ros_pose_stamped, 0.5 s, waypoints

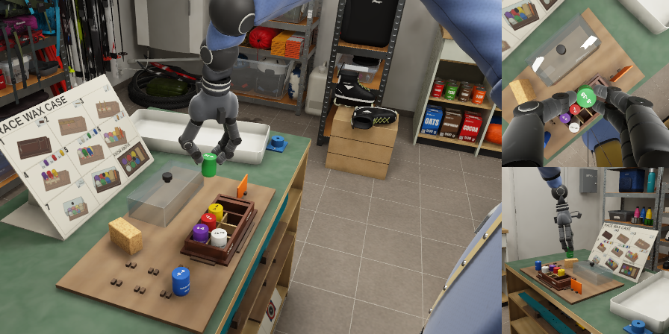R 744 -63 197, 16 -7 -98, -43 -90 0, 26, tips 0 -26 176, 15 23 178, -15 23 178. Camera 146 590 687, 51 -70 -51, -79 -61 6
pose: {position: {x: 0.7437, y: -0.0628, z: 0.1974}, orientation: {x: 0.971, y: -0.222, z: 0.088, w: 0.018}}
gripper: {position: 0.0262}
thumb: {thumb_x: 0.0000, thumb_y: -0.0258, thumb_z: 0.1758}
index: {index_x: 0.0152, index_y: 0.0228, index_z: 0.1778}
middle: {middle_x: -0.0152, middle_y: 0.0229, middle_z: 0.1778}

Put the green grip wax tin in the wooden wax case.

pose: {position: {x: 0.6520, y: -0.0203, z: 0.1494}, orientation: {x: 0.971, y: -0.219, z: 0.091, w: 0.013}}
gripper: {position: 0.0115}
thumb: {thumb_x: 0.0000, thumb_y: -0.0158, thumb_z: 0.1725}
index: {index_x: 0.0152, index_y: 0.0148, index_z: 0.1756}
middle: {middle_x: -0.0152, middle_y: 0.0150, middle_z: 0.1756}
